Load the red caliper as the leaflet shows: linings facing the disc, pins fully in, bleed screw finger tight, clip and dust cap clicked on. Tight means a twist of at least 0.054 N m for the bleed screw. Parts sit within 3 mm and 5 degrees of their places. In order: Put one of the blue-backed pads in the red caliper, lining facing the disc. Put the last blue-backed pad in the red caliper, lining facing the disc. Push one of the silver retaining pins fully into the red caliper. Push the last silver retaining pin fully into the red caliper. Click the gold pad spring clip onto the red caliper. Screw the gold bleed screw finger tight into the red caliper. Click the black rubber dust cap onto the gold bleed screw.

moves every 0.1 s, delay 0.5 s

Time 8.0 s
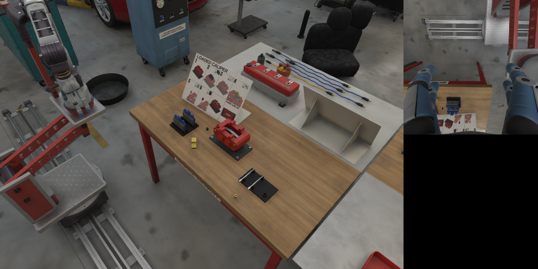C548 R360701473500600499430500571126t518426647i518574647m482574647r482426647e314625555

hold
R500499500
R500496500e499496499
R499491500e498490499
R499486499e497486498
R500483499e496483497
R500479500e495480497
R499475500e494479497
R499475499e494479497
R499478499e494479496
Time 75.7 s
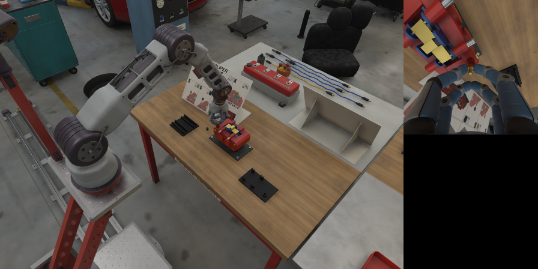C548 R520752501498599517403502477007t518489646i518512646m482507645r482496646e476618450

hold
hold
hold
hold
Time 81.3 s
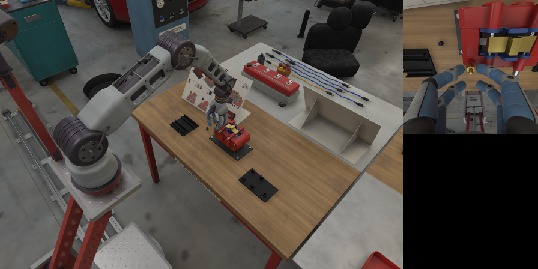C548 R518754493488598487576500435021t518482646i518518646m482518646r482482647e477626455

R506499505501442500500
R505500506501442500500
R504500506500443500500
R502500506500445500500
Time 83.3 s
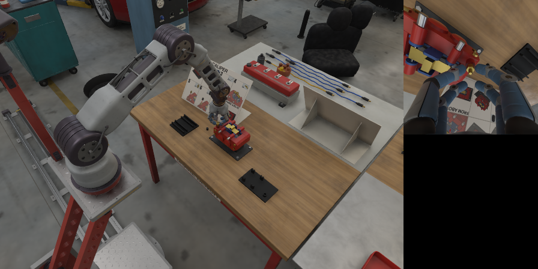C548 R521754501502598518401500511014t518485646i518515646m482515646r482486646e476618451

R504500499500531500500t500506498i500492497m500494497r500506497
R505500499500541500500t500513495i500481492m500484491r500516491
R505500498500542500500t500519491i500472485m500475484r500525484
R505500497500542500500t500520490i500472485m500474484r500526484
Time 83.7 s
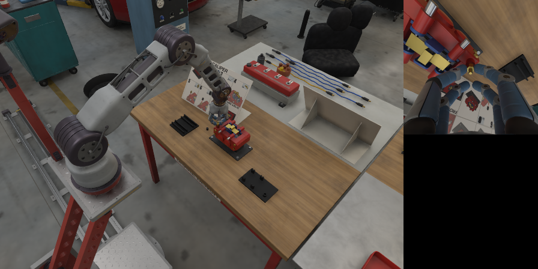C548 R520754501500598518400500499011t518486647i518514647m482509647r482491646e477618451

R505499496500542500500
R504499496500541500500m500475485r500525485
R503499496500541500500
R502499495499543500500
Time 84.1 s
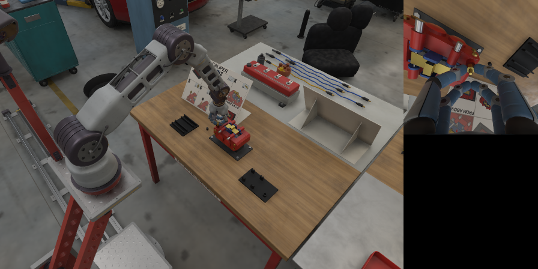C548 R522754501506598517407500536008t518488646i518512646m482506646r482494646e476618451

R501500494499545500500
R501500494500547500500
R499499493500551500500
R498499493500555500500
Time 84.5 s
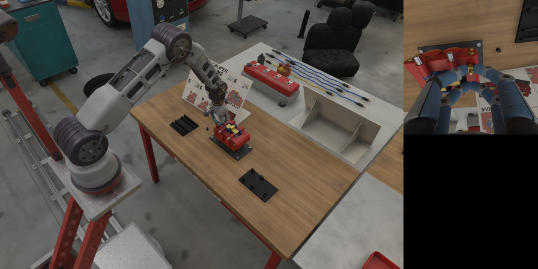C548 R524754499514598510444499583007t518489646i518512646m482505645r482495645e474617453

R496500494499557500500
R495499494499558500500
R494499495500558500500
R493500497500558500500
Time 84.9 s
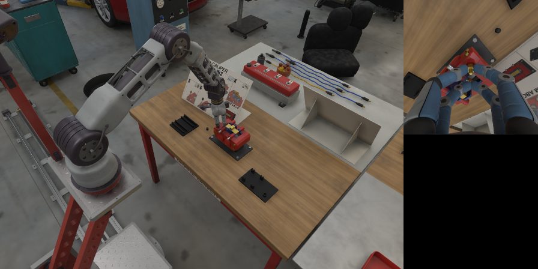C548 R525754496518598499507500600007t518489646i518512646m482505645r482495645e473619455

R493500499500558500500
R493499500500558500500
R493499501500558500500
R493499503500558500500
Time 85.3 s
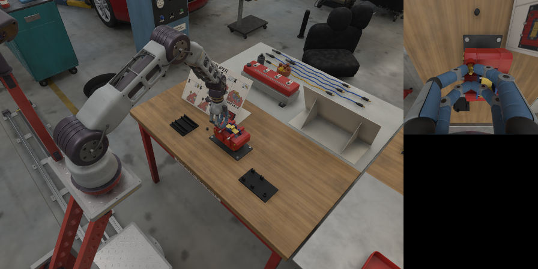C548 R523754493511598486579500562007t518489646i518512646m482505645r482495645e473622457

R494499504500558501500
R495499505500557501500
R497499506500557500500
R498499507500558500500
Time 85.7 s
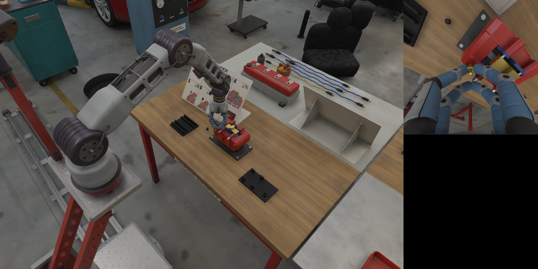C548 R520754492497598483598499481007t518489646i518512646m482505645r482495645e475625457

R500499507500558500500
R501499507500558500500t500514493i500479489m500481489r500519489
R503499507500558499500t500505498i500492497m500493497r500507497
R504499506500554499500t500499500i500501500m500501500r500499500
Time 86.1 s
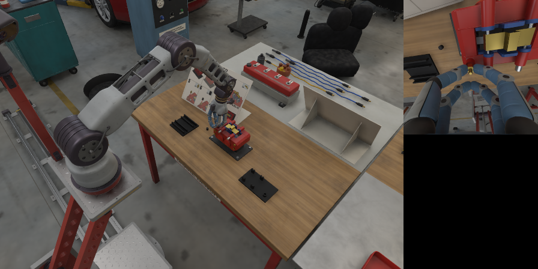C548 R517754495485598491550500413007t518489646i518512646m482505645r482495645e478626455

R503499503500534500500
R501500501500513500500
Rt500499500i500500499m500500499r500500499
Rt500497500i500502500m500502500r500498500
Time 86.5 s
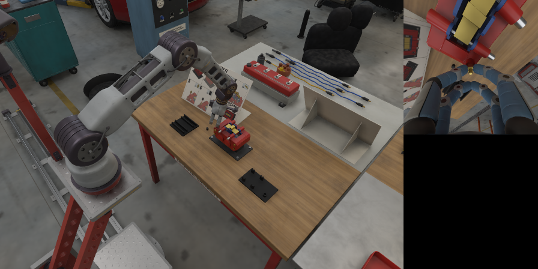C548 R516754498483598505467499405007t518489646i518512646m482505645r482495645e479624452

R500500500t500494500i500505500m500507501r500493501
Ri500505500m500509501r500491501
Rt501498500i500503500m500508501r500492501
R499500499500489500500t501501500
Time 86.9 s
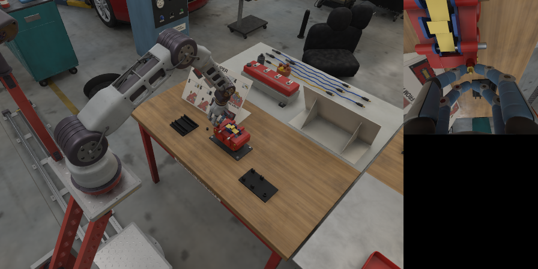C548 R518754500488598513425499434011t518487646i518514646m482507646r482493645e478622451

R497500496501467500500i500499500
R496500494501450500500
R497500493500444500500m500501500r500499500
R498500493500442500500
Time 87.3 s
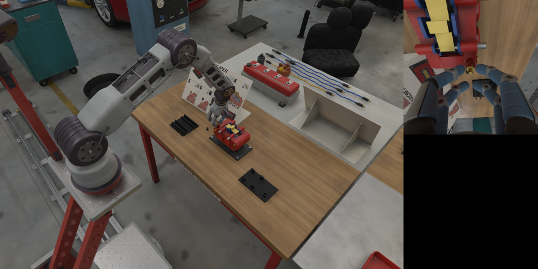C548 R518754500488598513425500434020t518481646i518518646m482513646r482487646e478621451

R500500493500442500500
R502500493500443500500
R503500494500443500500
R504500494500443500500
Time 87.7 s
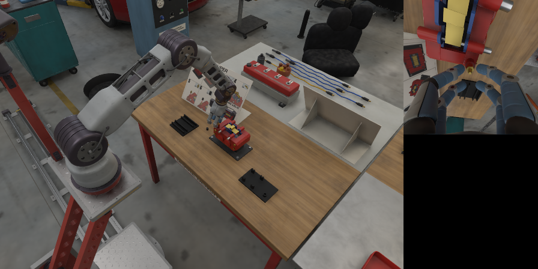C548 R517754498484598508458500409020t519482646i518518646m482517647r482483646e479623451

R506500495500443500500
R507500497500442500500
R507500498500442500500
R507500499500443500500
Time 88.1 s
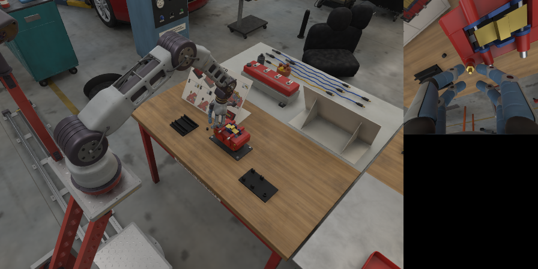C548 R517754495484598493542500409019t519482646i518518646m482518647r482482646e478626454

R507500501500443500500
R507500503500443500500
R506500505501443500500
R505500505501443500500
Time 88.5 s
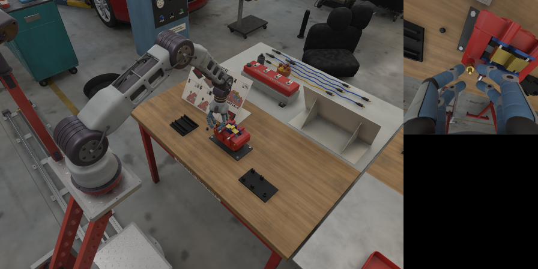C548 R519754492495598483596500472019t519482646i518518646m482518647r482482646e475625456

R504500506500443500500
R503500507500445500500
R501500507500449500500
R500500505500453500500
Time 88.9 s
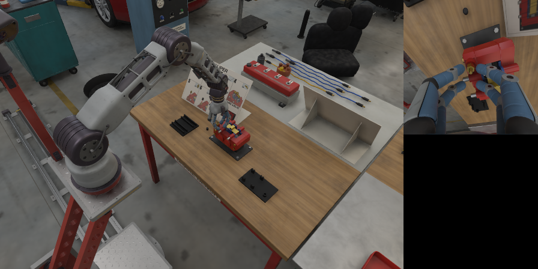C548 R523754493510598485584500554019t519482646i518518646m482518647r482482646e473622457

R499500505501456500500
R498500505501458500500
R497499505500458500500
R497499504500458500500
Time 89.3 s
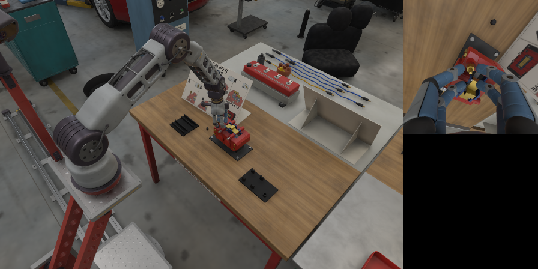C548 R525754496517598497516500599019t519482646i518518646m482518647r482482646e473619455

R496500504500459500500
R496500503500459500500t500502500i500498500m500497500r500502500
R495500502500457500500t500504500i500496500m500495500r500505500
R495500501501456500500t500504500m500495500
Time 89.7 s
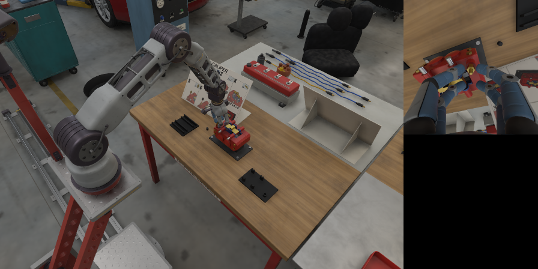C548 R524754499515598509451500587019t519482646i518518646m482518647r482482646e474617453

R496500502501468501500t500504500i500496500m500495500r500505500
R498500501500486501500t500504500i500496500m500495500r500505500
R499500500500497500500t500499500i500501500m500495500r500505500
Ri500501500m500495500r500505500
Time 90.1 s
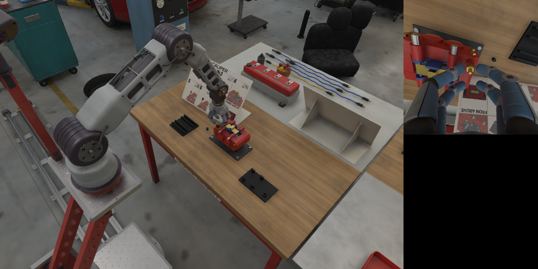C548 R522754501508598516410500543019t519483646i518517646m482517647r482482646e475618452

Rm500495500r500505500
R502501499500513500500t500501499i500498499m500498499r500501499
R505501499500531500500t500510497i500487495m500488494r500512494
R506500499500541500500t500501501i500499501m500497500r500502500
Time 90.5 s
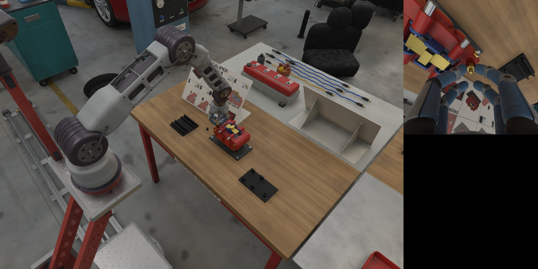C548 R521754501499598518400499500011t519487647i518514647m482511647r482488647e477619451

R505500498499543500500t499500500i500498499m500497499r500502499
R504500497499542500500t500507496i500487494m500487493r500513494
R504500497500541500500t500516492i500476488m500476486r500524487
R504499496500541499500t500519491i500473486m500473483r500527484
